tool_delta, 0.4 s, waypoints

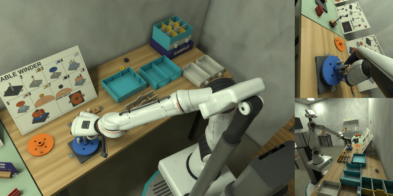R -206 1071 648, -2 93 37, -99 -7 13, 4, tips 18 50 176, 22 85 177, 9 64 89, -14 61 79, -31 59 72. Base. Camera 1913, 6 77 64, 100 -7 0

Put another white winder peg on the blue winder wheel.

R498501495500500500504t502496500i500501500m500499510r500498511l501497509 B500500500
